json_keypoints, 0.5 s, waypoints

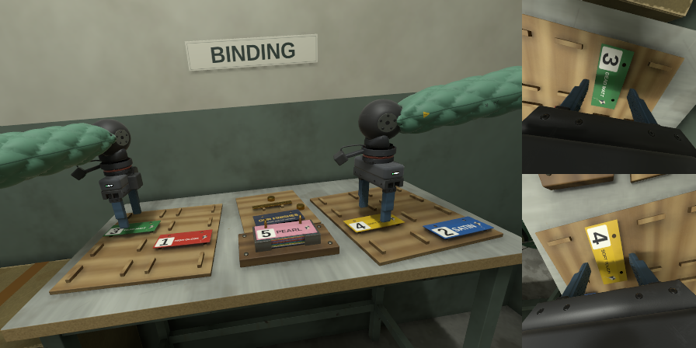R 605 -282 53, 0 0 -100, 99 -15 0, 69. L 879 271 54, 0 0 -100, 96 -29 0, 69. Camera 201 148 331, 89 -33 -30, -37 -93 -7
{"right": {"points": [605.1, -282.6, 172.8, 561.3, -275.8, 52.7, 649.7, -289.0, 52.9]}, "left": {"points": [879.2, 271.3, 173.6, 921.7, 258.1, 53.6, 836.2, 284.1, 53.7]}}

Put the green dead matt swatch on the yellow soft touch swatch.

{"right": {"points": [605.0, -283.1, 142.6, 561.2, -276.3, 22.5, 649.6, -289.5, 22.7]}, "left": {"points": [879.1, 271.2, 173.7, 921.6, 258.0, 53.7, 836.1, 283.9, 53.8]}}
